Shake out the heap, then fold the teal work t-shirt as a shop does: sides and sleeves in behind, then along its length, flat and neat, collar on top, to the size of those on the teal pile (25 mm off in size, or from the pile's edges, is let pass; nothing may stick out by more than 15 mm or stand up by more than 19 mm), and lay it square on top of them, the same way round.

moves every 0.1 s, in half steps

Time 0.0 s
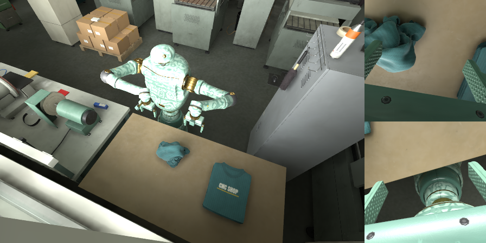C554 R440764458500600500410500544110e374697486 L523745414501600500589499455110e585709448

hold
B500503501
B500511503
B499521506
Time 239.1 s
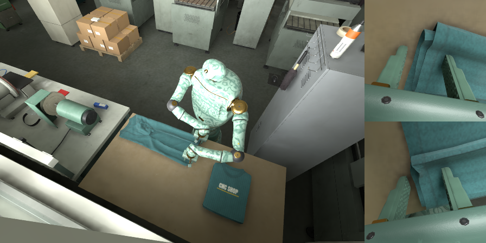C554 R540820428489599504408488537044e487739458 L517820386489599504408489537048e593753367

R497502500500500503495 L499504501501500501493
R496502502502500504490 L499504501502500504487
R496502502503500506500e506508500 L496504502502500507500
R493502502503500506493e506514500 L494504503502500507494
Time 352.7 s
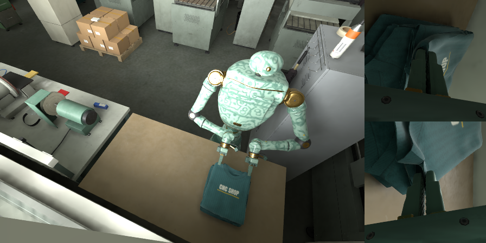C554 R573793367475562426480421442004e528753449 L619793349478562425483421441003e703744388

R500498500
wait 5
R499500502
R497500505 L502500501500498500500
R494502508502502500500 L503502503
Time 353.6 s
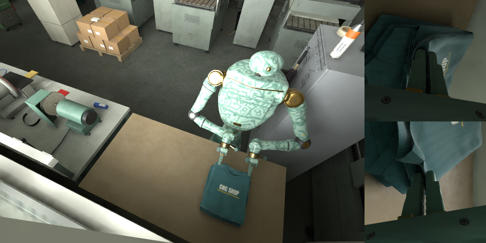C554 R573793367475562426480421442004e527753450 L619793350478562425483421441003e703744388

R490502509502504500500 L503502505502498500500
R488502511502504500500 L506502507502496500500
R488504511502504500500 L505502505502496500500
R488504511502504500500 L503504505502498500500
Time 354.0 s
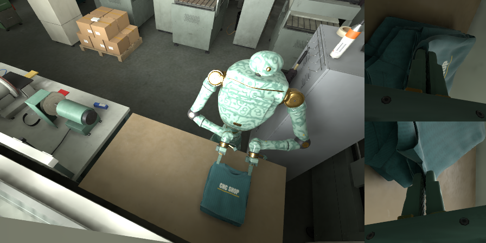C554 R571794369473563427478422441004e526753452 L620794351480563425484422439003e703745389

R490502511502504500500 L505504505502498500500
R494502508502504500500 L505502503502498500500
R495502505
R497500503 L502500501
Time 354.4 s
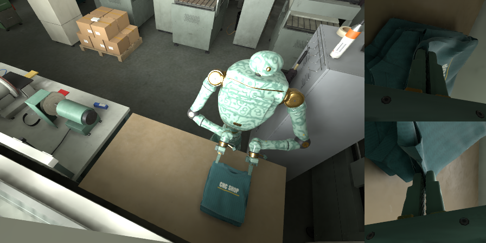C554 R569795371472564429476423441004e526753453 L621795351480564426484423438003e703745390

hold
hold
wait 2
R500500502 L500500502
R503502503 L499500502
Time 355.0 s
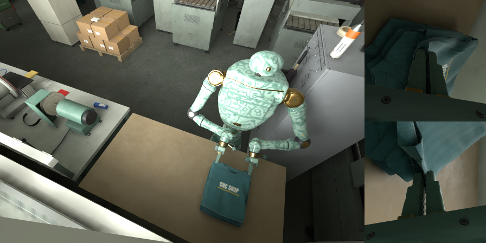C554 R569795371472564429476423441004e526753453 L621795352480564426484423438003e703745390

R505504503 L498504507500502500500e499498494
R507506504e505500495 L498508509
R507510504 L498508507500504500500
R505510503 L498510507
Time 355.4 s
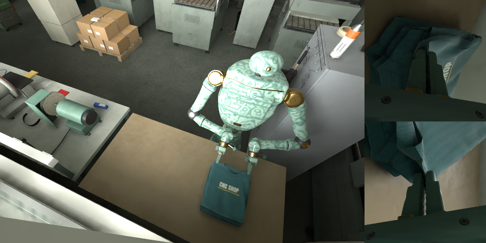C554 R570796372472564429476423441004e527754453 L620796353479564426483423438003e703745389

R505512503 L500512506
R503512503 L501514506
R500512502 L501512504
R500512502 L501512504
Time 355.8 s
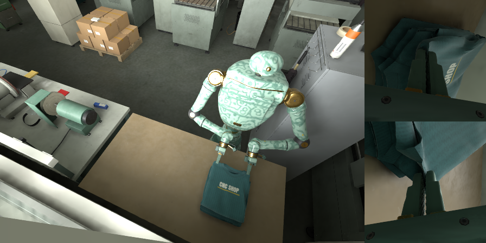C554 R571799372471564429476423441004e528754453 L620799354478564426483423438003e703745390

R500510502 L500510502
hold
R500502500
R500500500 L500500500
